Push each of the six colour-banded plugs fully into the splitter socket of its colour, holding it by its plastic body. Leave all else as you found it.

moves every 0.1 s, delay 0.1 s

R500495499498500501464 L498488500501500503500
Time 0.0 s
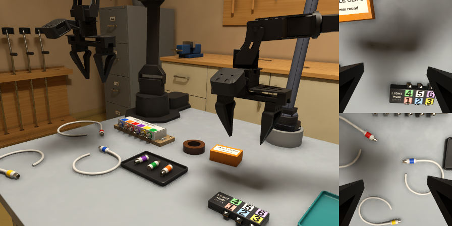C516 R451532426500600501577500436066 L539554380501600500576499435066

R503497496499500500500
R508500491
R518507483500499498500
R529516474502498497500
R540525464503498495500
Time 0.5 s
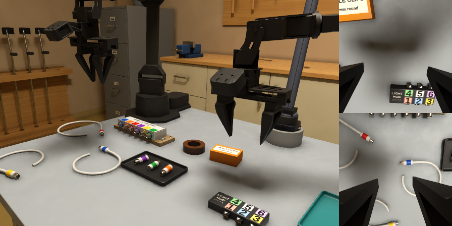C516 R454534424501600502577500436031 L539554380501600500576499435066

R549533455504498494500
R554538450505498493500
R556541448505498493500
R557542448506498493500
R557541448506498493500
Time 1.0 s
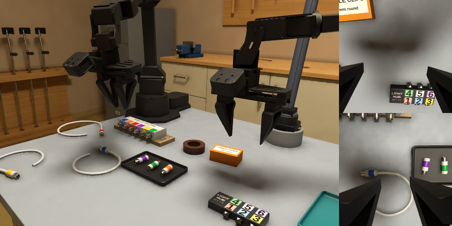C516 R472548409510599510578499437030 L539554380501600500576499435066

R552540453505498494500
R544537461504498495500
R532532473503498496500
R520525484
R510516492
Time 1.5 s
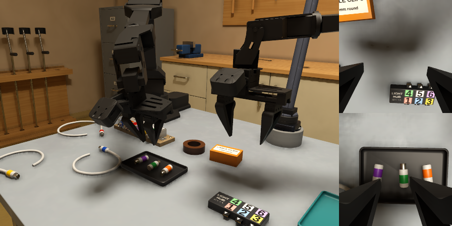C516 R489564395516597519579499439030 L539554380501600500576499435066

R504506495499500499500
hold
hold
hold
R501498498499501500500
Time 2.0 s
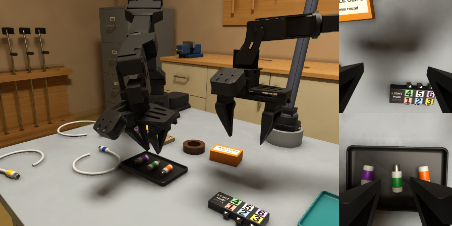C516 R491568394517597520579499439030 L539554380501600500576499436066

R501500499498501500500
R501505499
R501509500498501500500
R501513500
R500515500499501499500
R500516500
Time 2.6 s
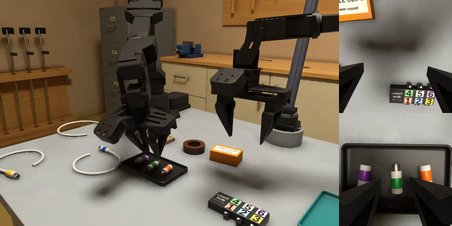C516 R491572394517597518579498438030 L539554380501600500576499436066

R499515500
R499512500
R499508500
hold
hold
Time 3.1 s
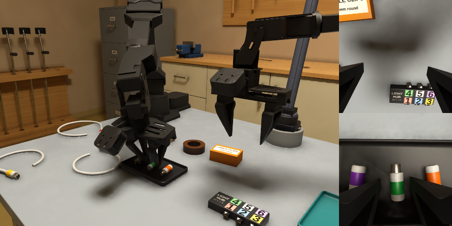C516 R490576394518597518578497438030 L539554380501600500576499436066

hold
R500499499
R500499499499500500470
hold
hold
hold
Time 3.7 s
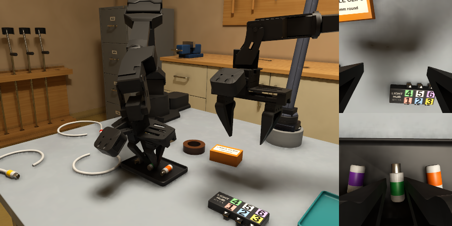C516 R490577394518597518578497438014 L539554380501600500576499436066

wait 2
R500496499
R499484496497500500500
R498471495495500501500
R496461501495501501500
R493453510495502501500
R486454524494504501500
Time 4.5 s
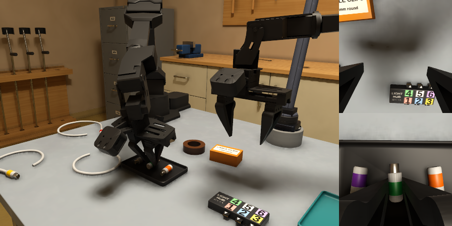C516 R490575394517597519579498438013 L539554380501600500576499436066

R479463540495505501500
R473474552495507501500
R470483558495508501500
R471491555495507501500
R475498548496506501500
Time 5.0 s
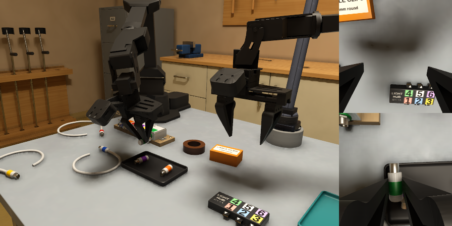C516 R483567409517597516574498433013 L539554379501600500576499436066

R484508535497504500500
R493516523499503500500
R500513512
R505506505497501500500
R506499503
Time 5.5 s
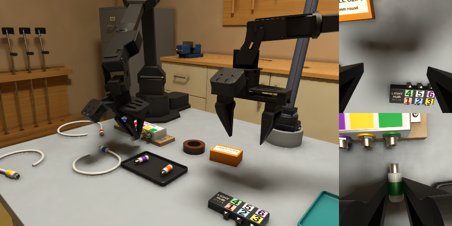C516 R477572423518597515570498429013 L539554380501600500576499436066

R506494503496500500500
R505491502
hold
R503490499
R502491498
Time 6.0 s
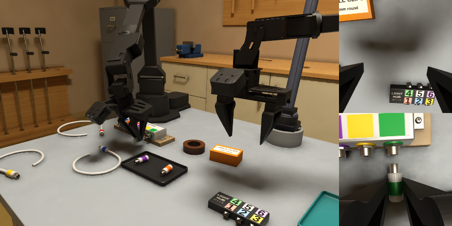C516 R479573425518597515571497429013 L539554379501600500576499436066

hold
hold
R501491499
R502491500497501500500
R502492500
R503492500
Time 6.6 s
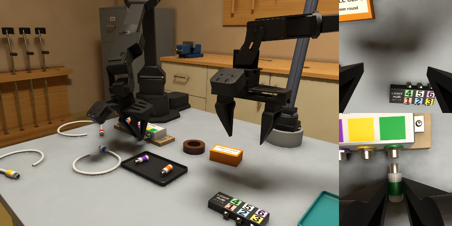C516 R480573426519597515570497429013 L539554379501600500576499436066

R503492500497501500500
R504491500
R505491501
R505491501
R504492501497500500500
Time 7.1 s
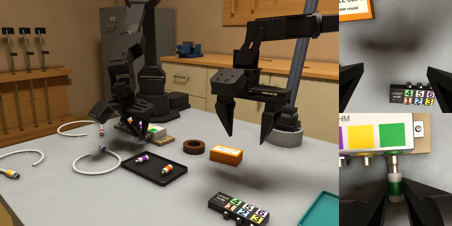C516 R481573427519597515570497428013 L539554379501600500576499436066

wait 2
R505496503500500499500
R508499506502499498500
R511498508
R514497510
R517497513502499497500
R519498515503499497500
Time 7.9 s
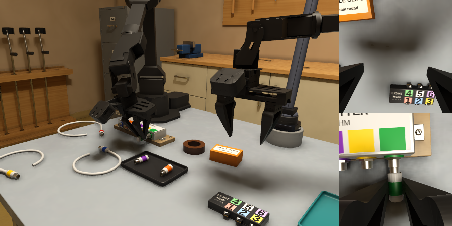C516 R481573428519597515570497428013 L539554379501600500576499436066

R518498514
R515498511
R510497507502499498500
R504497502500499499500
R500495498499500500500
R496494495497500501500
hold
R496494494
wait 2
R496494494497500501510
hold
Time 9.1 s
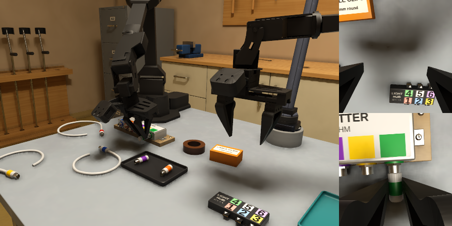C516 R482573429519597515569497428013 L539554379501600500576499436066

R496494494
hold
R498490494496500501500
R499484493
R500476493495497501500
R501467492495492501500
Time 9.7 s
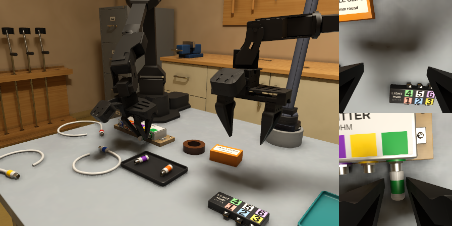C516 R481573429519597515569498428023 L539554379501600500576499436066

R502467489496481501500
R502476487498467501500
R502485483500453501500
R502491481500442501500
R502496479501436502500
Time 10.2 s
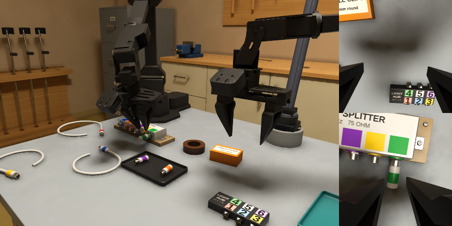C516 R482566426513597519587497451023 L539554379501600500576499436066

R501497477500433502500
R501497475499432502500
R501497474499431502500
R501495474498431502500
R502493474497431503500
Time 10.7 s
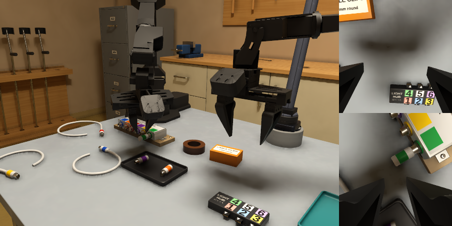C516 R482566419492597523592498538023 L539554379501600500576499436066

R502491474495431502500
R503489472495431502500
R503488473495431502500
R504486474494432502500
R504486475494434502500
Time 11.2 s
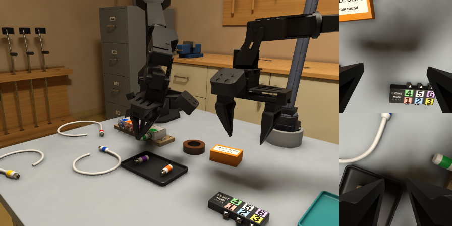C516 R482566411476597506523500597023 L539554379501600500576499436066

R503487476494438501500
R502494480496447501500
R501504485498461500500
R500509490499476500500
R499510495499488500500
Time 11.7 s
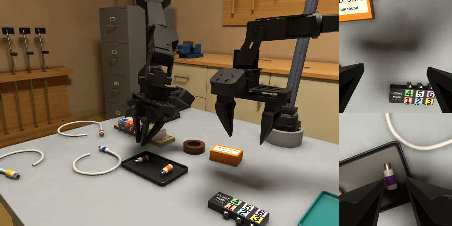C516 R484567403479597485445501583023 L539554379501600500576499436066

R499509498
R499505499500498500500
hold
hold
hold
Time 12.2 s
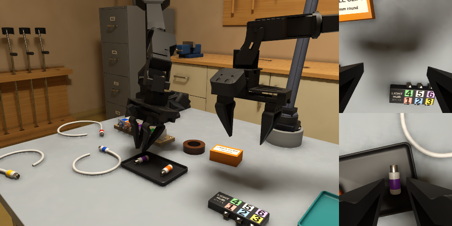C516 R484570401481597483436501577023 L539554379501600500576499436066

R499501500499499500507
R500504500
R500508500
R500512500
R500515500
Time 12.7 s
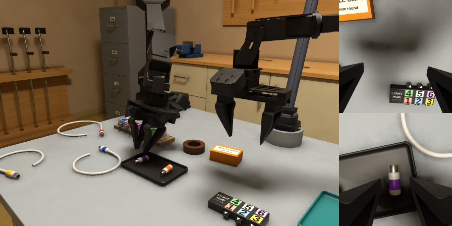C516 R484571401481597482436501577030 L539554379501600500576499436066

R500516500
R501513500
R501510500
hold
hold
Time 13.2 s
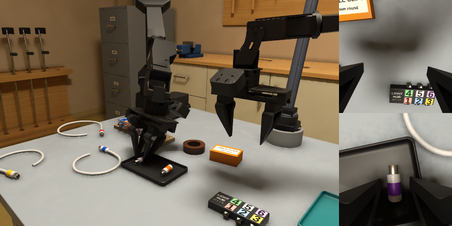C516 R484576401481597482436501577030 L539554379501600500576499436066

hold
hold
R500500500500500500470
hold
hold
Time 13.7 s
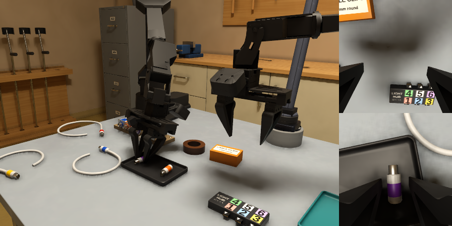C516 R484577402481597483436501577019 L539554379501600500576499436066

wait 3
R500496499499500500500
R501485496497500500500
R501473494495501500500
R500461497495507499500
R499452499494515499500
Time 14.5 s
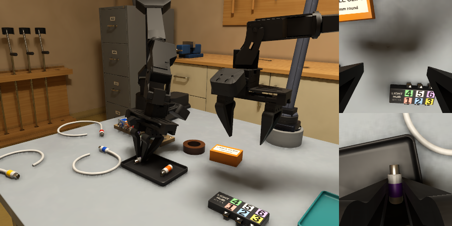C516 R484577402481597484436500577013 L539554379501600500576499436066

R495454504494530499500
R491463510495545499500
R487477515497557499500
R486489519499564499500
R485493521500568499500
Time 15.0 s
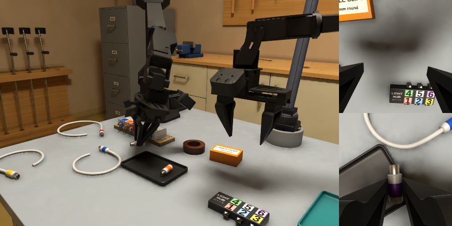C516 R481567407475597494483501598013 L539554379501600500576499436066

R485496523500569499500
R485495524500570499500
R486491524499570498500
R486490524498570498500
R487489523497570498500
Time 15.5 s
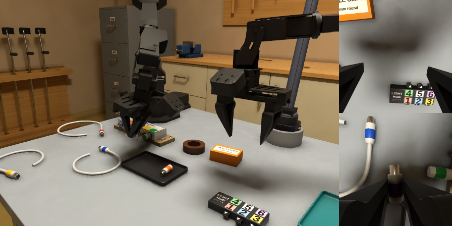C516 R476567417480597515563501578013 L539554379501600500576499436066

R487489522496570498500
R488489523496570498500
R488490522496570498500
R488492522496569498500
R489494519496563499500
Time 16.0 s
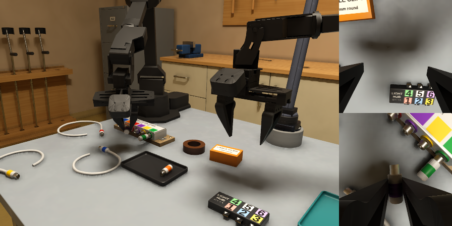C516 R471567426502597524600500493013 L539554379501600500576499436066

R490498516496555499500
R494507513498540499500
R497516511499525499500
R501517508
R504513507
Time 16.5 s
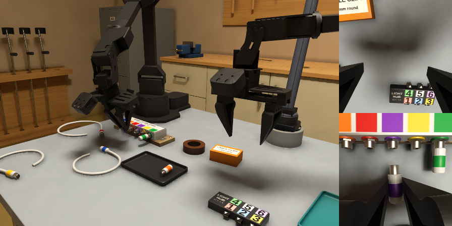C516 R468570433518597516572499430013 L539554379501600500576499436066

R506505505498502501500
R506498504497501501500
R505494502
R504492500
hold
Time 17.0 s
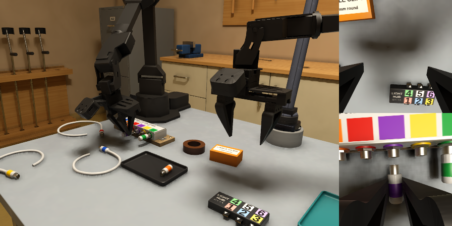C516 R470573435518597516570499428013 L539554379501600500576499436066

hold
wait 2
R500494498
R500494499497501501500
R501495500
hold
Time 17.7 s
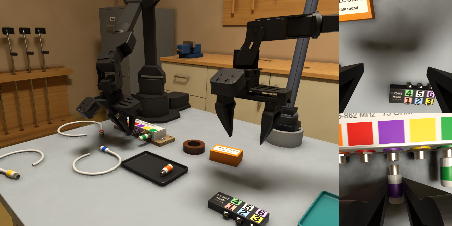C516 R470573436518597515570498428013 L539554379501600500576499436066

R502494500
R503493500
R504493501
R504494501497500500500
R504493501
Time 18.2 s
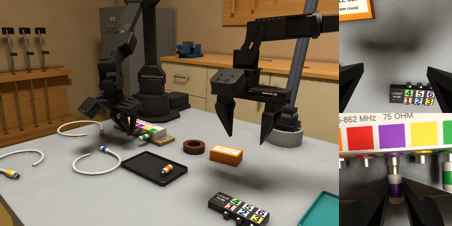C516 R471574437518597515569499428013 L539554379501600500576499436066

R503494500498500500500
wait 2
R504497501501500498500
R505499503503500497500
R509499506503500496500
R512498510
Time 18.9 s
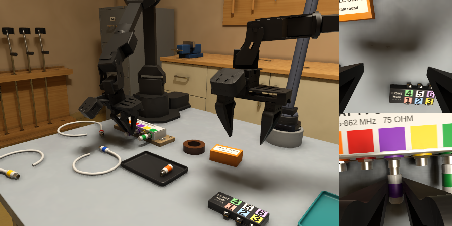C516 R472574437519597516569498428013 L539554379501600500576499436066

R515498513503499496500
R517498516504499496500
R517498516
R514498512
R510497508502499498500
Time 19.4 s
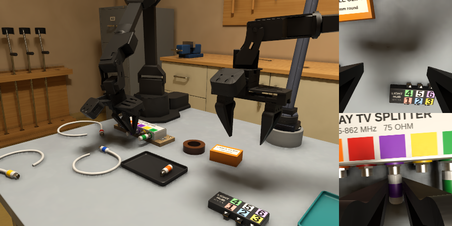C516 R473574438519597516569498428013 L539554379501600500576499436066

R505496503501499499500
R501495499499500500500
R498494495498500501500
R497494495
hold
hold
R497494494498500501510
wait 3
R498491495497500501500
R499485495496500501500
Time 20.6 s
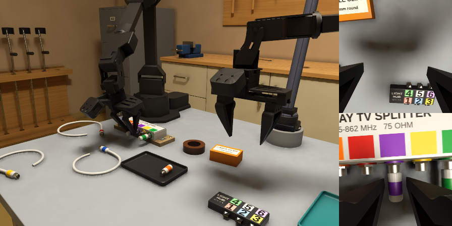C516 R472574438519597516569498428023 L539554379501600500576499436066

R500478494496498501500
R501469492495493501500
R504470487496482501500
R508477481498467501500
R512486475499453501500
